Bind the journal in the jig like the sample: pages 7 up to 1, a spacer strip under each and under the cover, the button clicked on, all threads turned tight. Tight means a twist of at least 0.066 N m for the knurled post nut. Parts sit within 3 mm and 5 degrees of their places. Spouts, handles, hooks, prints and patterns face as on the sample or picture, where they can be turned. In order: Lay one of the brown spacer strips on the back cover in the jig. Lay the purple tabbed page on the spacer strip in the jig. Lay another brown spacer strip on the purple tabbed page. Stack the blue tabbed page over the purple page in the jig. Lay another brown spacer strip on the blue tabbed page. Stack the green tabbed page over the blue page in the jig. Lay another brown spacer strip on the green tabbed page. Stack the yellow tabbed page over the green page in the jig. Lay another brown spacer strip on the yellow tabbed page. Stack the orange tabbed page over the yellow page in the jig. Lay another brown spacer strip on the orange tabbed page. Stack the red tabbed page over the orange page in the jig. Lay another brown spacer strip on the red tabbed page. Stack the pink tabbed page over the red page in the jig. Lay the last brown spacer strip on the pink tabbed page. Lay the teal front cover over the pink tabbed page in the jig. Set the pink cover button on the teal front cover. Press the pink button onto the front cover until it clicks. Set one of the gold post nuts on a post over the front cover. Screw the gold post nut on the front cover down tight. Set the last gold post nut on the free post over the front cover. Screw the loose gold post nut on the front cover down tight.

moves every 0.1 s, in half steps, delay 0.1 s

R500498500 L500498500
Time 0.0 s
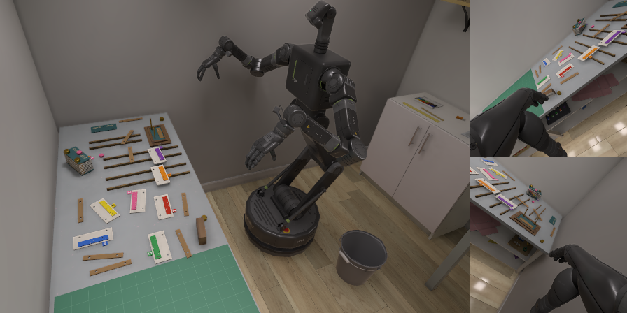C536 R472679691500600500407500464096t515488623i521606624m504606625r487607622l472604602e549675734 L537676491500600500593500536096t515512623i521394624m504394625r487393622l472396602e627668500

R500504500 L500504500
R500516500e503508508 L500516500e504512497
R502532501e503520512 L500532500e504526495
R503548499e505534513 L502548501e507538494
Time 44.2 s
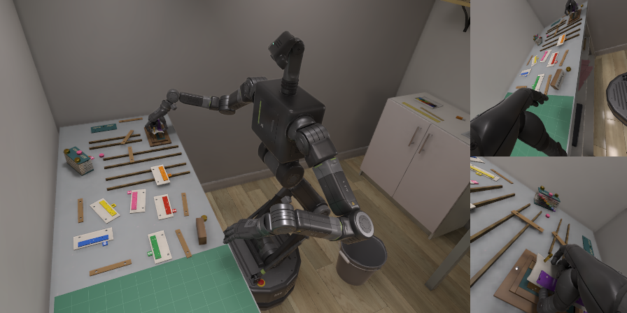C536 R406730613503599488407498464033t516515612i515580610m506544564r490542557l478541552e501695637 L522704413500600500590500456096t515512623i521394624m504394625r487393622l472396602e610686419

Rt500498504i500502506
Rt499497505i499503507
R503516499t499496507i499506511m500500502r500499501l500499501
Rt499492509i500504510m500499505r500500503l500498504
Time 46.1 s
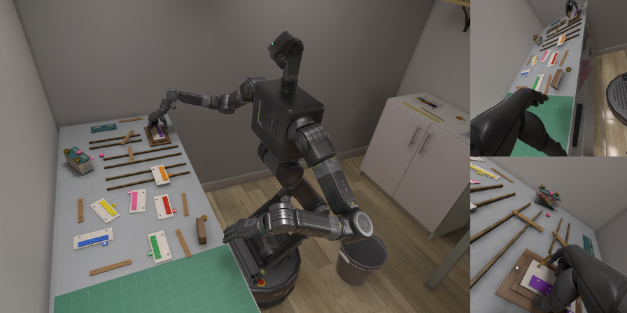C536 R406726614505599489407500464048t515503624i515590625m506543574r490540566l478539559e501693638 L522704414500600500590500456096t515512623i521394624m504394625r487393622l472396602e610686419

R500430500
R502434496
R502442492
R509460477500502500500t500503497i500495492
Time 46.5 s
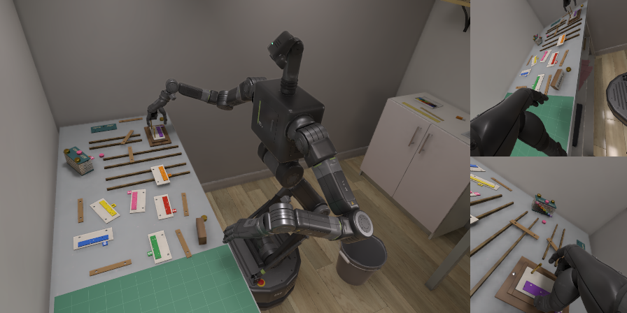C536 R406713613505599489407500464048t515503624i515590625m506543574r490540566l478539559e499688641 L522704414500600500590500456096t515512623i521394624m504394625r487393622l472396602e610686419

R518480458t500508490i501489483
R531494431502502501500t500512484i501490484
R541500404502502501500t500510486i501491491
R549498388504504502500t501510492i501490498e507532477
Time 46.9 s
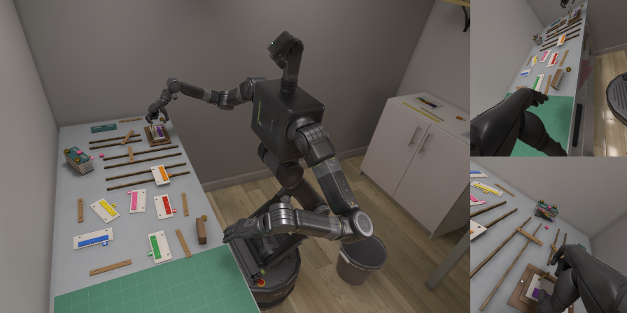C536 R412711601503599490406500465029t516516609i516577608m506543574r490540566l478539559e500691640 L522704414500600500590500456096t515512623i521394624m504394625r487393622l472396602e610686419

R553500379504504502500t501509497i501490499
R555498375504504502500t502512499i501494499
R555498375502504501500i501495500
R554498377502504501500t499496499i500498499m500500499
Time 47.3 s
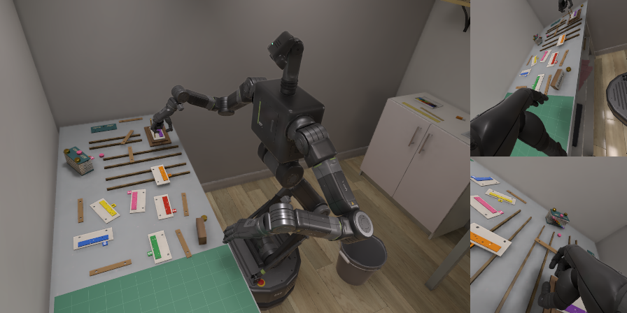C536 R423711576502600492405499468012t517528607i517567608m506543574r490540566l478539559e499697633 L522704414500600500590500456096t515512623i521394624m504394625r487393622l472396602e610686419

R554500377502504501500t499495500i500498500m499500500
R553500379503504499500t500499500i500499500m500500501
R555498375503504499500m500500501
R554498377504504502500t501504500i500499500
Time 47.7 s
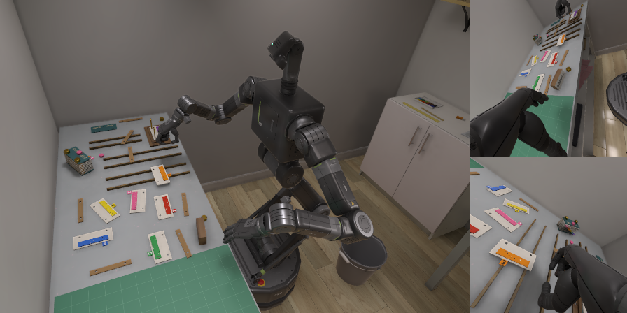C536 R434711551501600494404500471013t517526607i518565608m506543574r490540566l478539559e492704618 L522704414500600500590500456096t515512623i521394624m504394625r487393622l472396602e610686419

R554500377504504502500t500501500
R555506380504504502500t500503499i500496499m500500498r500500499l501500499
R556516378502504501500t500500499i500499500m500501500r500500501l501500500
R553532379502504501500t500502499i500497499m500500499r500500499l501500499
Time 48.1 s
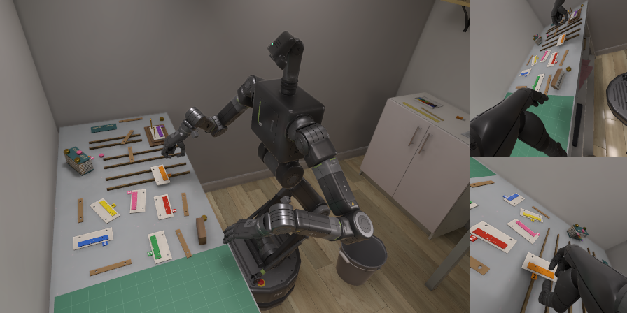C536 R446712526499600497403499474010t517529606i518563607m506543573r490540565l479539559e488709596 L522704413500600500590500456096t515512623i521394624m504394625r487393622l472396602e610686419

R552550381503504499500t500501500i500501500m500500501r500500501l500500501
R549562393504504500500t500501501
R544564408502504501500
R533554431
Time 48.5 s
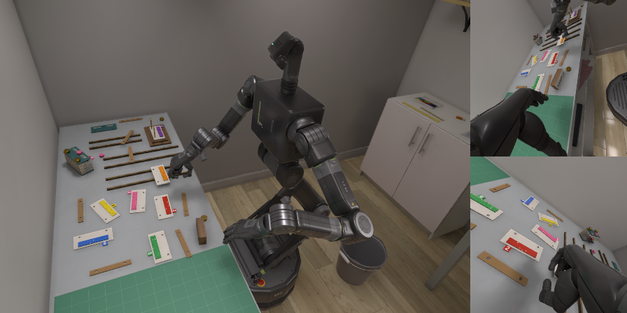C536 R456723503499600499403499477009t517530606i518564607m506543574r490540566l478539560e493713578 L522705413500600500590500456096t515512623i521394624m504394625r487393622l472396602e610686419

R521540457
R509528477500500500500
R503520495
R500512500
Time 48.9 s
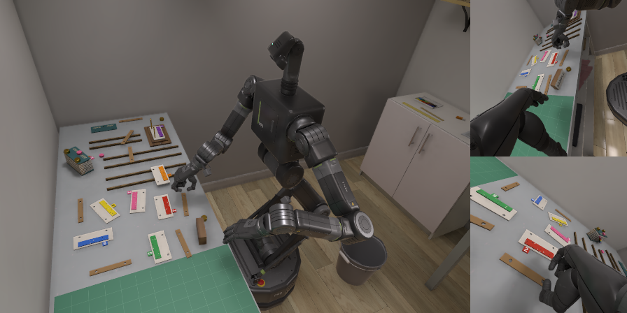C536 R459730497499600500403499478009t517530607i518564607m506543574r490540566l478539560e496714574 L522704413500600500590500456096t515512623i521394624m504394625r487393622l472396602e610686419

R499508502
hold
hold
hold
hold
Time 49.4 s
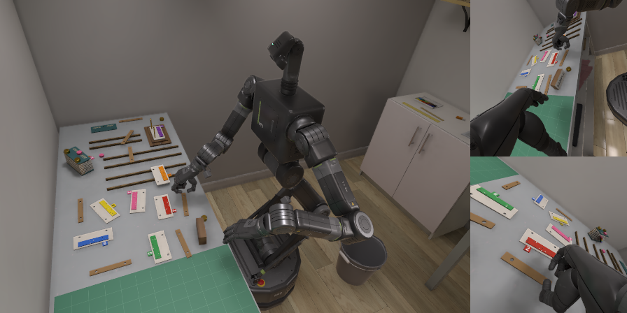C536 R459731497499600499403499478009t517530607i518564607m506543574r490540566l478539560e497715574 L522704413500600500590500456096t515512623i521394624m504394625r487393622l472396602e610686419

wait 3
R498500504
hold
R498500504
hold
hold
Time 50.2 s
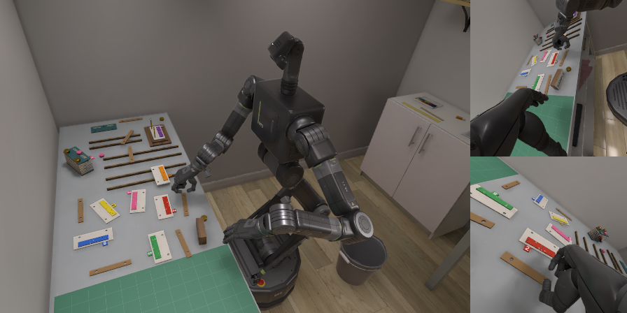C536 R459731497499600499403499478009t517530607i518564607m506543574r490540566l478539560e497715575 L522704413500600500590500456096t515512623i521394624m504394625r487393622l472396602e610686419

hold
R501500494t500497500i499503501
R504500482
R509500462i500503500
R513502449
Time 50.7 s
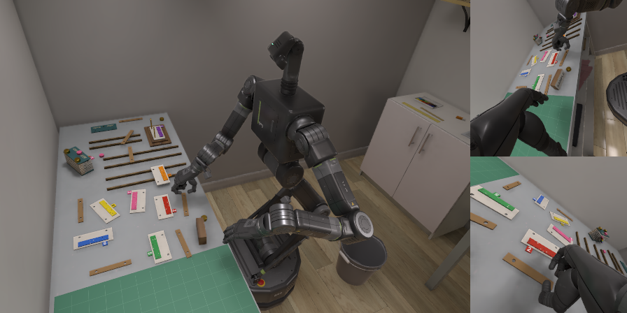C536 R460732493499600499403499478013t517527607i517567608m506543574r490540566l478539560e497714571 L522704414500600500590500456096t515512623i521394624m504394625r487393622l472396602e610686419

R513508449499498502500
R509518458e501494470
R505530476
R500538491500500500500
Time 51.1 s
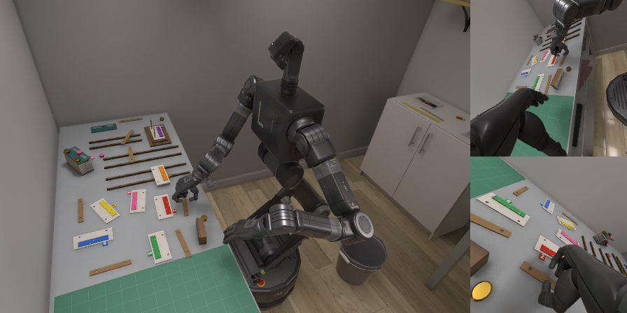C536 R462735484498600499403498477014t517527607i518567608m506543574r490540566l478539560e498714565 L522705413500600500590500456096t515512623i521394624m504394625r487393622l472396602e610686419

R500540500
R499536502
R499526502
R499514502
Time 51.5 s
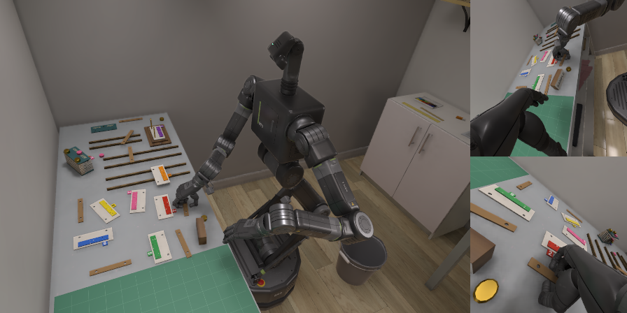C536 R462742484498600499403498477014t517527606i518567607m506543574r490540566l478539560e500715566 L522704414500600500590500456096t515512623i521394624m504394625r487393622l472396602e610686419

R499512502
Ri499500501
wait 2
Rt501504501i500496501
hold
